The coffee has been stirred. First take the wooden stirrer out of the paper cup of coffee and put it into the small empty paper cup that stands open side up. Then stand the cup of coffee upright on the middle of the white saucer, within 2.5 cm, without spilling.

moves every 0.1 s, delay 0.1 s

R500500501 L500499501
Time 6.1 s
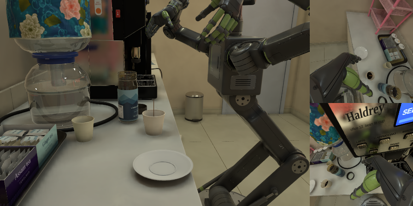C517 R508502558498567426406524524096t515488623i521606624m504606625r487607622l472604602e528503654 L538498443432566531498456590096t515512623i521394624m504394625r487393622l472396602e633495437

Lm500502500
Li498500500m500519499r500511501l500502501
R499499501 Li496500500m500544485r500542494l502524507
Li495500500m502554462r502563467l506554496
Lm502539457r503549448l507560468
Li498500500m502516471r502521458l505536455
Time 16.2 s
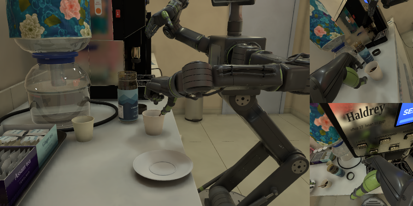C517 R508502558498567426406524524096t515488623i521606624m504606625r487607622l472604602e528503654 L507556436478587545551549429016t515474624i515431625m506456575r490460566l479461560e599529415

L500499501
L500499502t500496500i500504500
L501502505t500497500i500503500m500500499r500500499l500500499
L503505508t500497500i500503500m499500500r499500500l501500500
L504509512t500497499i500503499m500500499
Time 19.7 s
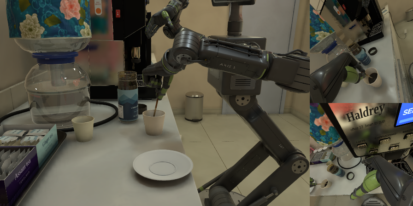C517 R508502558498567426406524524096t515488623i521606624m504606625r487607622l472604602e528503654 L506546449491597522555523420000t515461625i517449626m507456566r491459559l479459554e590527415

L496477508491500495500
L498485505494500497500
L499492503
hold
hold
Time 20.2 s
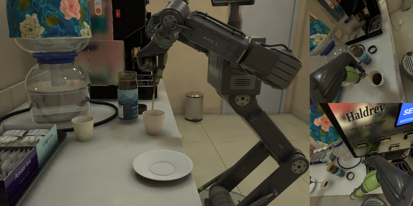C517 R507502558498567426406524524096t515488623i521606624m504606625r487607622l472604602e528503654 L504538451498600510557509418000t515461625i517449626m507456565r490459558l478459553e582525415

hold
Lt502492497i500506498
hold
L502499502
hold
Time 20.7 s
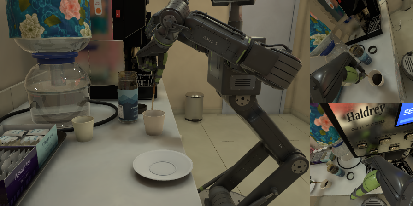C517 R507502558498567426406524524096t515488623i521606624m504606625r487607622l472604602e528503654 L504538451498599510556509418000t515460624i517449626m507456565r490459558l478459553e582525415

hold
hold
L495498500500498500500
L488497499500496501500
L479497498499494502500
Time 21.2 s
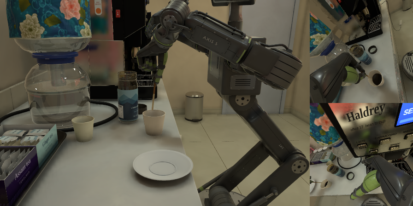C517 R508502558498567426406524524096t515488623i521606624m504606625r487607622l472604602e528503654 L502538451497599510558510419000t515460624i517449626m507456565r490459558l478459553e581525415

L472496497499492502500
L466496496500490503500e482494504
L462497495499489504500e481494504
L460497495499488504500e477493506
L460498496500488504500
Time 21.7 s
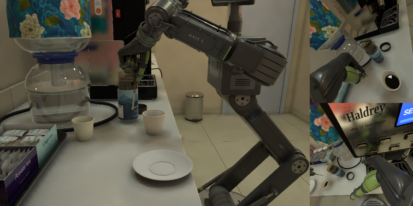C517 R507502558498567426406524524096t515488623i521606624m504606625r487607622l472604602e528503654 L484537447491599508571512430000t515460624i517449626m507456565r490459558l478459553e570522417

L460499496499488504500
L460500496499488504500
L462501496499488504500
L465502496499489504500
L471503497499491503500
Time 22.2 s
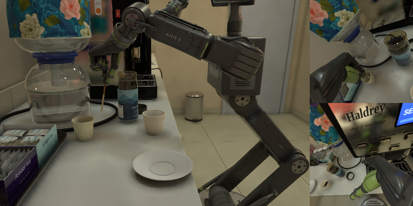C517 R507502558498567426406524524096t515488623i521606624m504606625r487607622l472604602e528503654 L462537444484599505584516448000t515460624i517449626m507456565r490459558l478459553e557520421

L477502498500493502500
L484501499500495502500
L490501500499497502500
L496500500
L500499501500499501500
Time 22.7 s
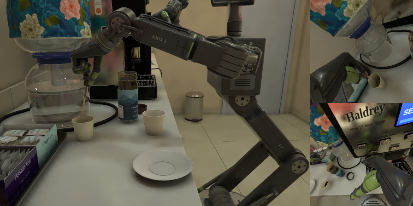C517 R507502558498567426406524524096t515488623i521606624m504606625r487607622l472604602e528503654 L451539442481598502588518456000t515460624i517449626m507456565r490459558l478459553e552520424

L501498501
hold
L501499501
L501503501
L500508500
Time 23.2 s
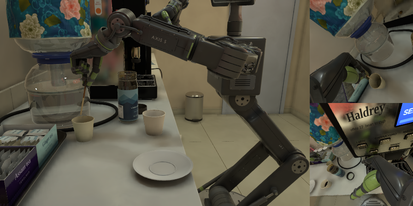C517 R507502558498567426406524524096t515488623i521606624m504606625r487607622l472604602e528503654 L451539442480598503588519457000t515460624i517449626m507456565r490459558l478459553e552520424

L500515500e500502499
L500521499e501504498
L500523499500500500500e502507498
L500521500
L500518501
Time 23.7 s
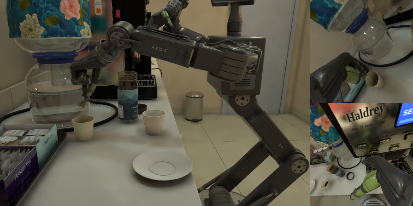C517 R507502558498567426406524524096t515488623i521606624m504606625r487607622l472604602e528503654 L450550441480598502588519457000t515460624i517449626m507456565r490459558l478459553e554523423

L501513501
L501509501
L501505501
hold
hold
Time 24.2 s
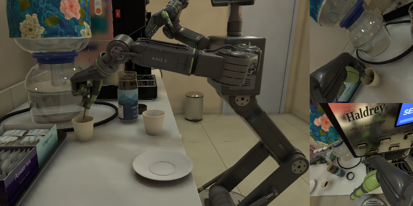C517 R507502558498567426406524524096t515488623i521606624m504606625r487607622l472604602e528503654 L450556441480598503588519457000t515460624i517449626m507456565r490459558l478459553e554525422

hold
hold
hold
hold
hold
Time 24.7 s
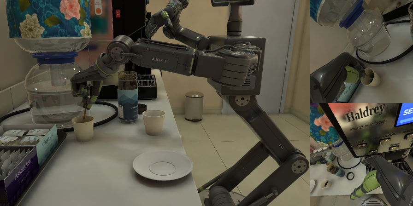C517 R507502558498567426406524524096t515488623i521606624m504606625r487607622l472604602e528503654 L450556441480598502588519457000t515460624i517449626m507456565r490459558l478459553e554525422

L501497501t501496499i501503499
Lt500501500i500499500
L501497501t500502500i500498500
L501497501t500503500i499495501
L501497501t500509500i498486500m500500502r500500502l500500501
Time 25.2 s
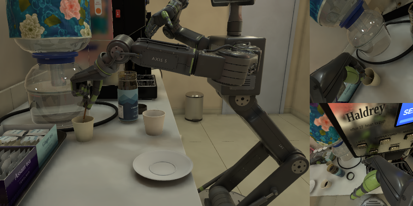C517 R507502558498567426406524524096t515488623i521606624m504606625r487607622l472604602e528503654 L450556441480598502588519457000t515463625i517449625m507456565r490459558l478459553e554525422

L501497501t501523499i498470498m500501505
L501494502t500520500i498473499m500500506l501503503
L502490502t500511500i500486500m500500502r500500502l501502504
L502484502i500499500m500500504l500501502
L503480503r500500502l500500502
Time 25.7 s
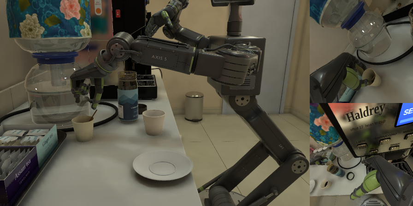C517 R507502558498567426406524524096t515488623i521606624m504606625r487607622l472604602e528503654 L451553441480598503588519457031t515484625i515421626m507456571r490459561l479461557e554524423

L507478504501498500500i500501500r500500502l500500502
L512479504502496499500r500500502
L519484503504493499500r500500502l501500502
L525491504505491499500
L527495503506490498500r500501501
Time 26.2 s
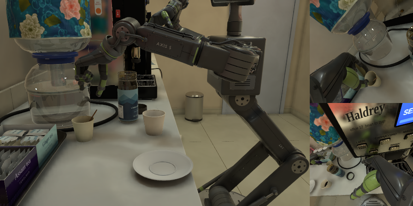C517 R507502558498567426406524524096t515488623i521606624m504606625r487607622l472604602e528503654 L457544443481598505592520465030t515484625i515422625m507456574r490459564l479461559e561522420

L528498503507489498500r500501501
L528501503508487498500
L527502503509486498500
L527503503509486497500
L528504502509486497500
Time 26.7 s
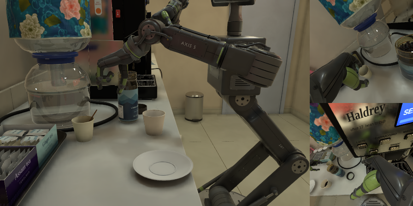C517 R508502558498567426406524524096t515488623i521606624m504606625r487607622l472604602e528503654 L471544445482597515598520491030t515484625i515422625m507456574r490460566l479461560e575525416

L528504502509485497500
L527504502509485497500
L527505503509485498500
L527506503509485498500
L527506502509485497500
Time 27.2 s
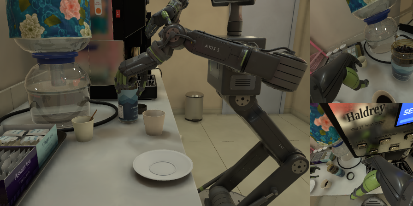C517 R507502558498567426406524524096t515488623i521606624m504606625r487607622l472604602e528503654 L486547446480594526597515522030t515484625i515422625m507456574r490460566l479461560e591527415

L527506502508486497500
Re500500501 L526507503508487498500e525507502
L526509503508488498500
L525510502507489498500
L523512502506490498500
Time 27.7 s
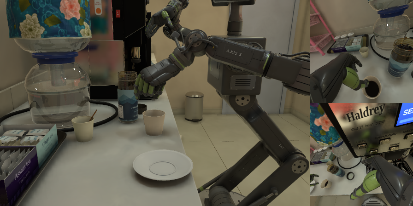C517 R508502558498567426406524524096t515488623i521606624m504606625r487607622l472604602e528503654 L500552447475590535588506547030t515484625i515422625m507456574r490460566l479461560e605530416

L518512503505492498500
L513511502503495498500
L507509501502497499500
L502506501501498500500
L501503502
